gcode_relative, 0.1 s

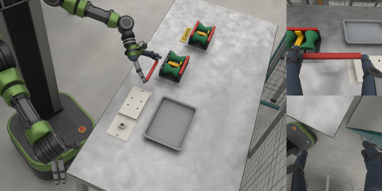R 596 -222 94, 4 1 -100, 84 -54 3, 126, tips 0 -75 146, 12 74 147, -12 74 147. L 462 361 98, 73 31 -61, 36 -93 -5, 126, tips 0 75 146, 12 -85 142, -12 -79 144. Base. Camera 1127 -413 1173, -41 47 -78, 67 74 9

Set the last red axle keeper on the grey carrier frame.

T2 G91 G1 X-4.3 Y22.6 Z1.0 A0.0 B0.0 C0.0 S124.5
